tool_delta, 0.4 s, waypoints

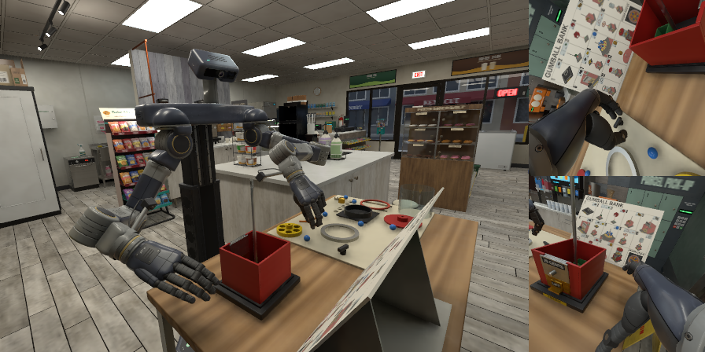R -169 339 467, 46 85 25, 78 -26 -57, 96, tips 15 -33 110, 21 126 110, 4 127 112, -12 127 108, -30 122 87. L 132 305 696, 28 95 9, -29 0 96, 28, tips 15 -25 124, 23 -68 125, 6 -68 125, -10 -40 66, -21 -39 60. Base. Camera 1314, -1 22 98, 100 4 0

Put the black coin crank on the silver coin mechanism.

R500500500t499499499i500500500m500500500r500500500l500501500 L417468544494534465501t500501500i500500500m500500500r500500500l500500500 B500500500
